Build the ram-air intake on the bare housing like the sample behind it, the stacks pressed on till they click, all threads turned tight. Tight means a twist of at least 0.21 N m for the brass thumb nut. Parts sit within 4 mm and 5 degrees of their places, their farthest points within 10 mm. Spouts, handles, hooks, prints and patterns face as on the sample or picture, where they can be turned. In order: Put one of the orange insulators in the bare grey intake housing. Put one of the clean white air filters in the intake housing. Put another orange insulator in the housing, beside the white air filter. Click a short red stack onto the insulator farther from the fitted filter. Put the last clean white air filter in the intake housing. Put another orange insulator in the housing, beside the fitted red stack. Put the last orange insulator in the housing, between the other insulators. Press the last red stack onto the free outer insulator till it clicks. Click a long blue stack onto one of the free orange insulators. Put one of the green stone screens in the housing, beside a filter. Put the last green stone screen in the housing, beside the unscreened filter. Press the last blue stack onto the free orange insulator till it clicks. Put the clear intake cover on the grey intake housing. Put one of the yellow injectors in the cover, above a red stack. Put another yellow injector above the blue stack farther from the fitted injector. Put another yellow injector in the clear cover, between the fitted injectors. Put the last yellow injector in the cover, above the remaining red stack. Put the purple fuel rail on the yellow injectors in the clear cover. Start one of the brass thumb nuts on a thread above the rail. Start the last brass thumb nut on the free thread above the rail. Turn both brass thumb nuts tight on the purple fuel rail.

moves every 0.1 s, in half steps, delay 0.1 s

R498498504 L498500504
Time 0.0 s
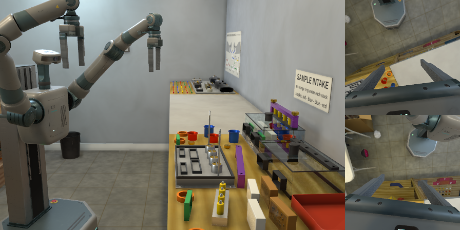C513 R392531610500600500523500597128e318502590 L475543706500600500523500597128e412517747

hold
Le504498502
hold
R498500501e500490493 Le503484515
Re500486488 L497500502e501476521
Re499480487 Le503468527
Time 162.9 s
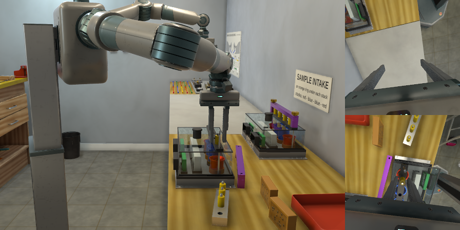C513 R538587520500600500400500500032e498505445 L542543717500600500400500507128e457461719

hold
hold
R497478499500500500506
R497454499
R496414491
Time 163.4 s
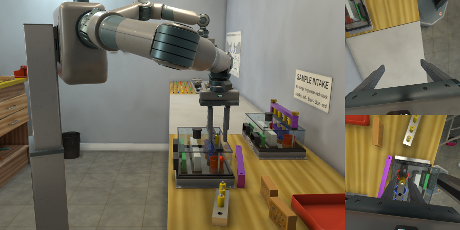C513 R538586519500600500400500500038e498504445 L542543717500600500400500507128e457461719

R495384474
R493392431
R493422386
R492472351
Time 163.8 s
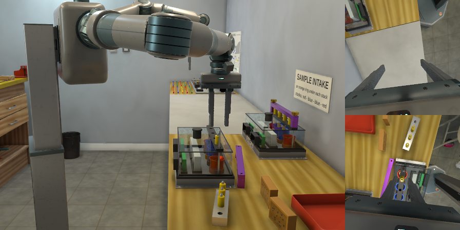C513 R538569511501600500400501500038e490496439 L542543717500600500400500507128e457461719

R492516339
R493564352
R495604375497500499500
R498634408
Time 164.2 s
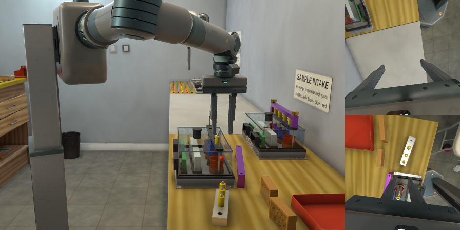C513 R537574489500600501400500501038e477487432 L541542717500600500400500507128e457461719

R497644440
R496626464
R495594482
R496556493
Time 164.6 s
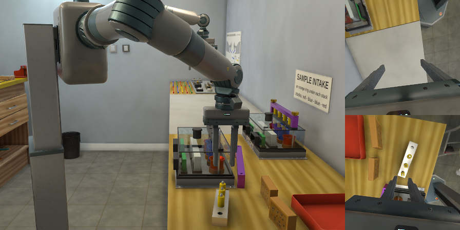C513 R537595479500600500400500500038e477487432 L542543717500600500400500507128e457461719

hold
hold
hold
hold
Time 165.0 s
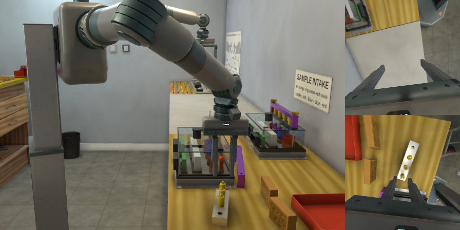C513 R537601479500600500400500500038e479489433 L542543717500600500400500507128e457461719

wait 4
R497496502
hold
hold
R498510501
R498526501
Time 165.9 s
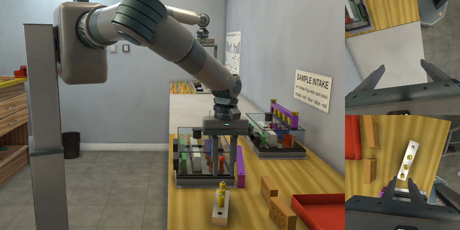C513 R537600479500600500400500500038e479490433 L542543717500600500400500507128e457461719

R498544501
R498554501
R497554499
R498548501
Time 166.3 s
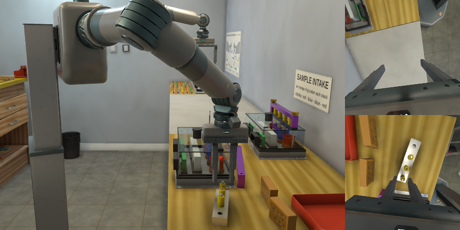C513 R537608479500600500400500500038e481492434 L542543717500600500400500507128e457461719

R497532502
hold
hold
hold
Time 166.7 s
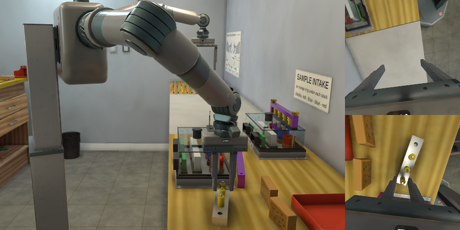C513 R537613479500600500400500501038e483495435 L542543717500600500400500507128e457461719

hold
R497498499500500500462
hold
hold
hold
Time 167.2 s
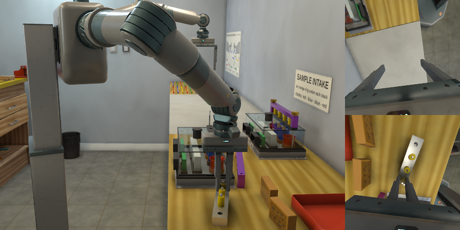C513 R537613479500600500400500500017e483495435 L542543717500600500400500507128e457461719

R498496501
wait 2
R498482501
R497462502
R495434503
R493410507
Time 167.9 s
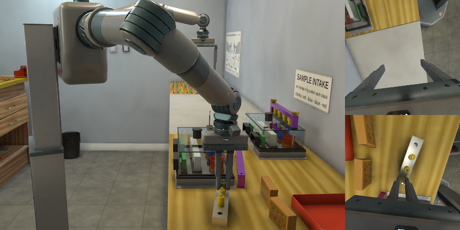C513 R537611479500600500400500500017e482494435 L542543717500600500400500507128e457461719

R485380524
R473360546e463466483
R460358578
R451370605
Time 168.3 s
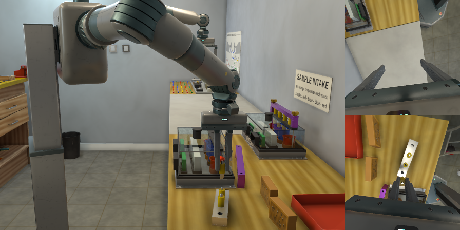C513 R535595482501600500400501500017e477488433 L542543717500600500400500507128e457461719

R449398635
R455426655
R467454671
R484474679
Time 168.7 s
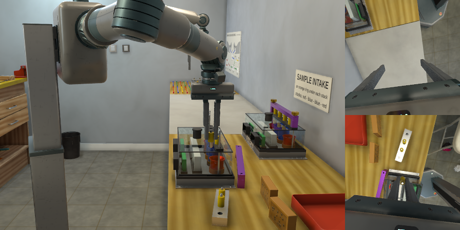C513 R528577501501600500400501501017e480489434 L541543717500600500400500507128e457461719

R505488682
R524496682e659598633
R541504675e648586645
R552512662
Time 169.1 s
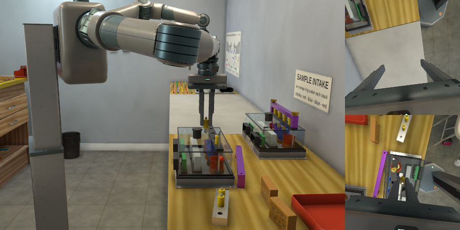C513 R529574529500600500400500500017e503505448 L542543717500600500400500507128e457461719

R546520627
R535526587
R520520546
R509512521
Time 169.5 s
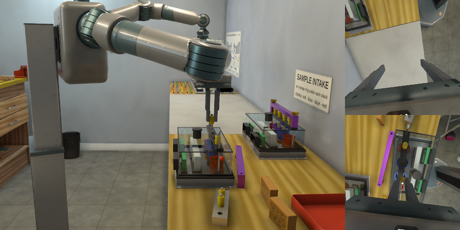C513 R536577551500600499400500500017e520515468 L542543717500600500400500507128e457461719

hold
hold
hold
hold
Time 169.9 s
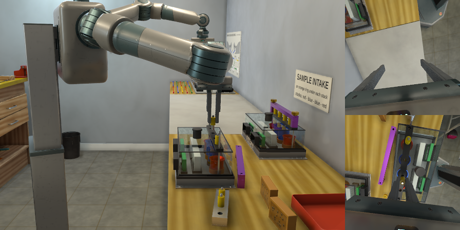C513 R538579554500600500400500500017e521516471 L542543717500600500400500507128e456461719

hold
R497508499
R496518498
R496526498
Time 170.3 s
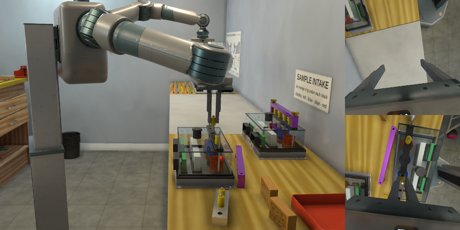C513 R538579554500600500400500500017e521517471 L542543717500600500400500507128e457461719

R497530499
R498534501
R498538501
R497542499
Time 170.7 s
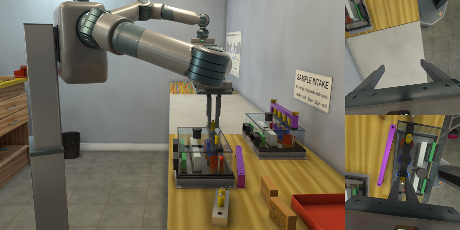C513 R538583554500600500400500501017e521518470 L542543717500600500400500507128e457461719

R497546499
R497538499
R497526499
R497512499
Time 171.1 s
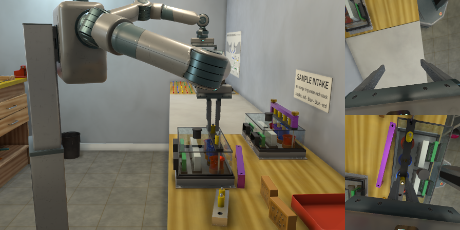C513 R538587554501600500400501500017e520520471 L541543717500600500400500507128e457461719

R497500499
R497498499
hold
hold
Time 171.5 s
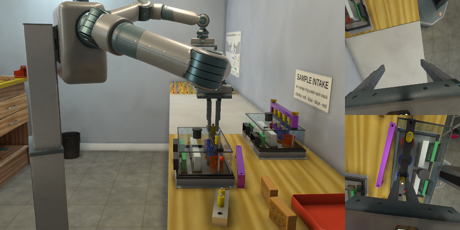C513 R538587554500600500400500500017e520520471 L542543717500600500400500507128e457461719

hold
hold
hold
hold
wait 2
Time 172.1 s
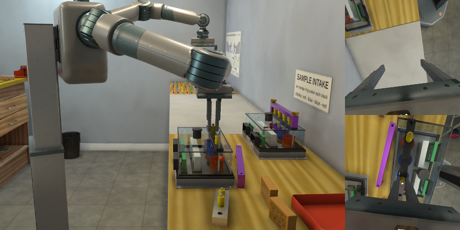C513 R538587554500600500400500500017e520520470 L542543717500600500400500507128e457461719

hold
hold
R497500499500500500515
hold
hold
R497498499
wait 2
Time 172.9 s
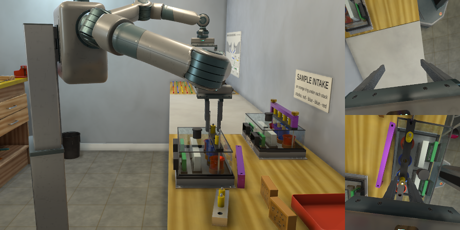C513 R538587553500600500400500500032e520520470 L542543717500600500400500507128e457461719

R497480499500500500506
R497458499
R492422491
R485396476
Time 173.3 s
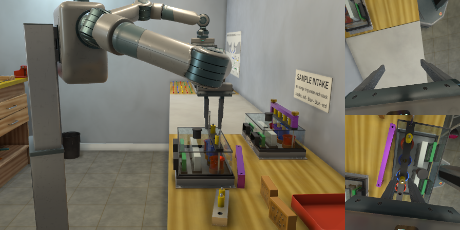C513 R538583553500600500400500500038e520519470 L542543717500600500400500507128e457461719

R466400439
R450424399
R441462364
R442492347
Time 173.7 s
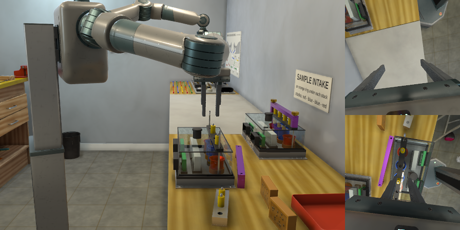C513 R533569543500600500400500500038e516511463 L542543717500600500400500507128e457461719

R452514341
R464526337
R479532338
R491538337
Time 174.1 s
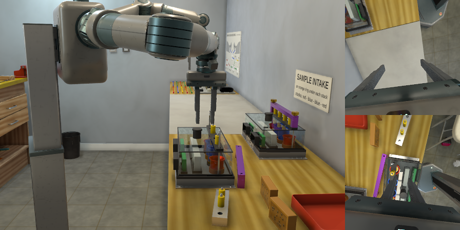C513 R526572518500600500400500500038e495499442 L542543717500600500400500507128e457461719

R505542338e388424448
R518548339e407440462
R528558344
R536570353
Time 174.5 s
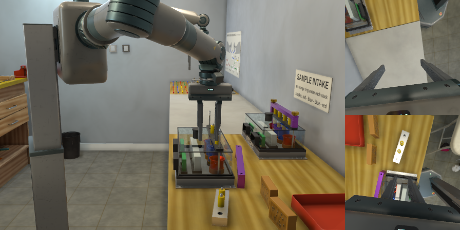C513 R527579492499600500400499500038e475486432 L542543717500600500400500507128e457461719

R538586371
R536596394
R526590426
R513574458
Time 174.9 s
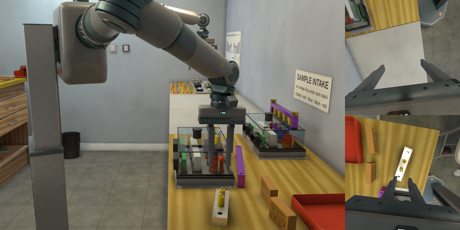C513 R533593472499600501400499500038e471483430 L542543717500600500400500507128e457461719

R505546482
hold
hold
hold
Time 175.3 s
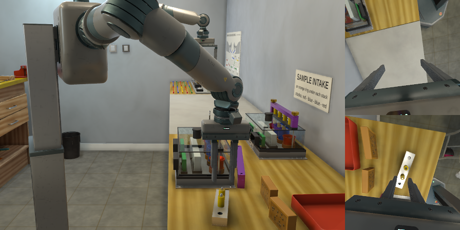C513 R535601468500600500400500500038e474485431 L542543717500600500400500507128e457461719

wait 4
R497496502
hold
hold
hold
R498510504
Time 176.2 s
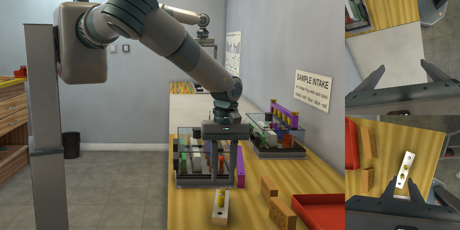C513 R535601468500600500400500500038e474486431 L542543717500600500400500507128e457461719

R498526504
R498544504
R498554501
R498554501
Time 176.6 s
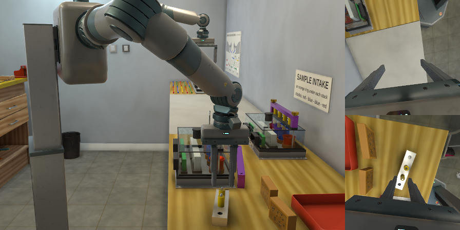C513 R535605469500600500400500501038e475487432 L542543717500600500400500507128e457461719

R498546501
R497530499
hold
hold
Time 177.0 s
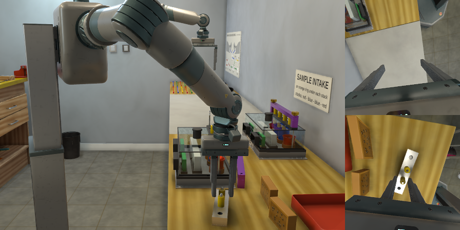C513 R535613469500600500400500500038e479491433 L542543717500600500400500507128e457461719

hold
hold
R498498501502498499462
hold
hold
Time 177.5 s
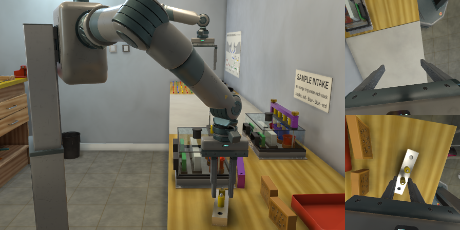C513 R535613469500600500400500500024e479491433 L542543717500600500400500507128e457461719

hold
hold
hold
R497482502
R497466502
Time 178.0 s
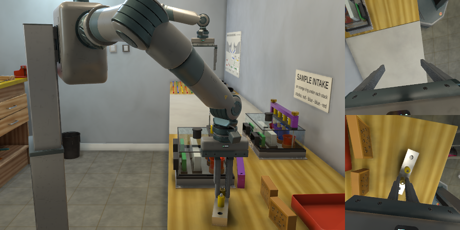C513 R535613469500600501400500500017e479491433 L542543717500600500400500507128e457461719

R495442503
R492420510
R481394526
R470374550e458468487
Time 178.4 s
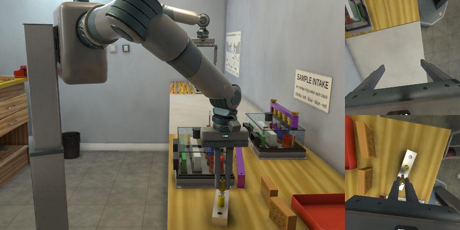C513 R534604469500600500400500500017e476487432 L542543717500600500400500507128e457461719

R459372581
R452382607
R453402630
R461418646
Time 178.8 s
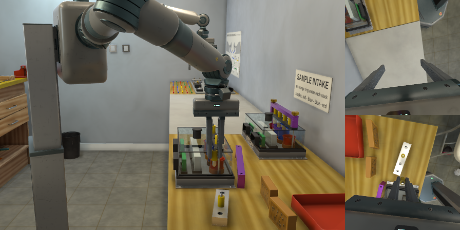C513 R529585482501600500400501500017e470482430 L541543717500600500400500507128e457461719

R478436659
R494448665
R514460667
R535472665
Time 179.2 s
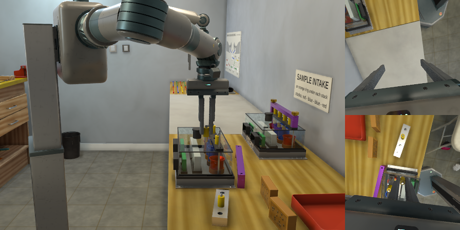C513 R526575507500600500400500500017e480489434 L542543717500600500400500507128e457461719

R551492657
R559512643e635586613
R548530605e596564590
R532536565e557542559
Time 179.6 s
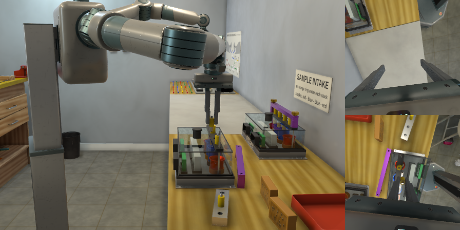C513 R534574531500600500400500500017e503505449 L542543717500600500400500507128e457461719

R513530532
hold
R498506504
hold
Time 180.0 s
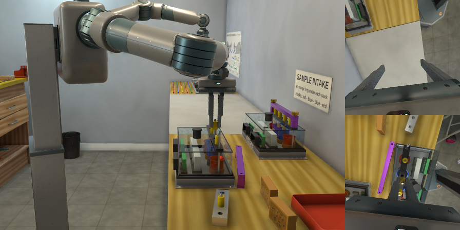C513 R537579537500600500400500499017e510510456 L542543717500600500400500507128e457461719

hold
hold
R500508500500502500500
R500518500
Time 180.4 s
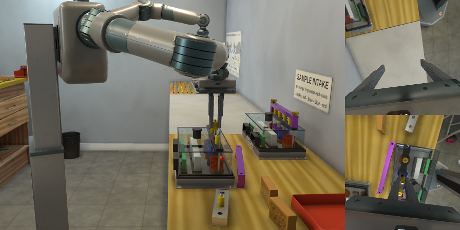C513 R538579537500600501400500500017e510510456 L542543717500600500400500507128e457461719

R499526498
R499530498
R498532501
R498536501
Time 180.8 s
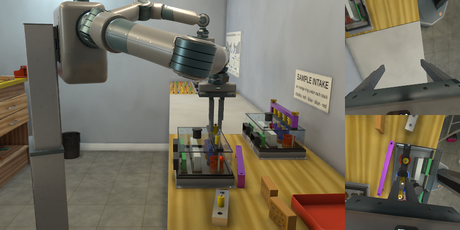C513 R538583537500600501400500500017e510511456 L542543717500600500400500507128e457461719

R498542501
R498548501
R498540501
R498526501
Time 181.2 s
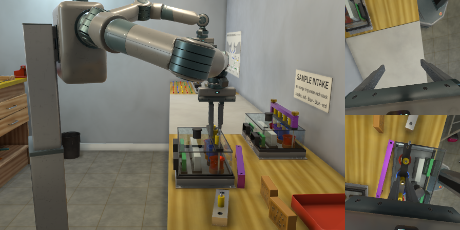C513 R538587537500600500400500500018e510513456 L541543717500600500400500507128e457461719

R498512501
R498500501
R498498501
hold
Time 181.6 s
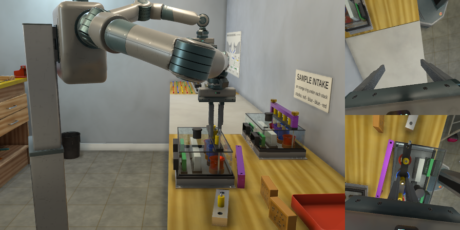C513 R538587537500600500400500500017e510513456 L542543717500600500400500507128e457461719

hold
hold
hold
hold
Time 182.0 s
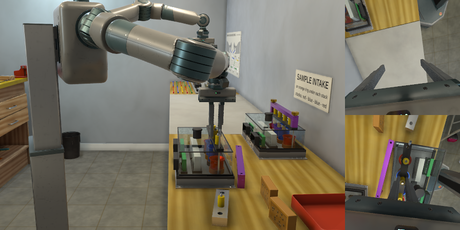C513 R538587537500600500400500500017e510513456 L542543717500600500400500507128e457461719

R497498502500500500515
hold
hold
hold
R497498499
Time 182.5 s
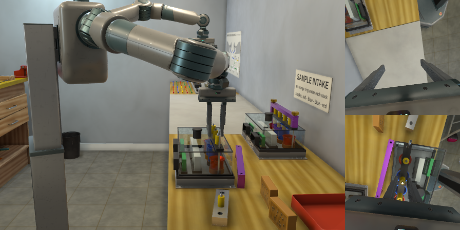C513 R538587537500600500400500500032e510513456 L542543717500600500400500507128e457461719

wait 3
R498478501500500500506
R496452498
R496412483
R494384461
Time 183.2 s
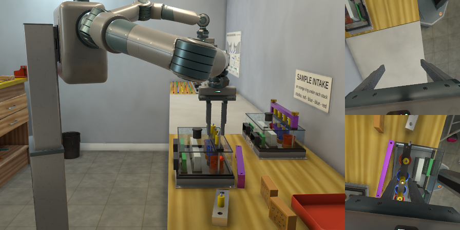C513 R538584537500600500400500500038e510512456 L542543717500600500400500507128e457461719

R491390416
R487416373
R484454339
R484482323
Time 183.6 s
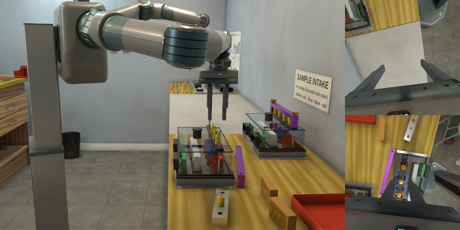C513 R537568526500600500400500500038e502503448 L542543717500600500400500507128e457461719

R485500317
R485512317e366420436
R486528319e379432452
R485544324499500498500
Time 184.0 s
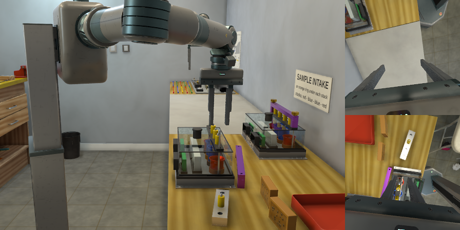C513 R535568494499600501400499500038e474485431 L542543717500600500400500507128e457461719

R486570333
R488594348
R490620378
R491634408
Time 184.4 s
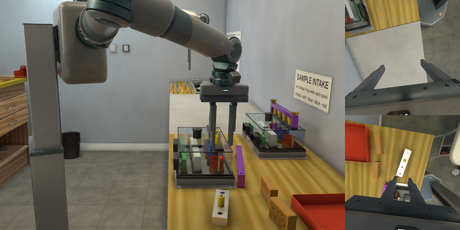C513 R533580468500600501400500500038e464480429 L541543717500600500400500507128e457461719

R492622443
R493596471
R495556489
hold
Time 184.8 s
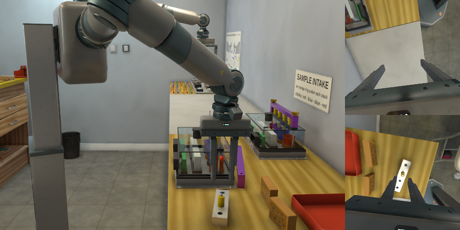C513 R533597459500600501400500500038e468482429 L542543717500600500400500507128e457461719

hold
hold
hold
hold
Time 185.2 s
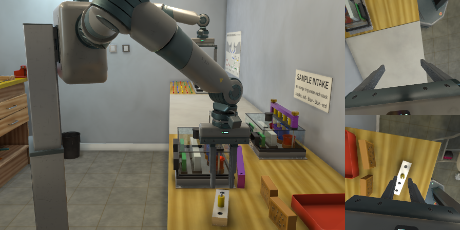C513 R532600458500600500400500500038e469483430 L542543717500600500400500507128e457461719

R498512501
R498526501
R498544501
R498554501
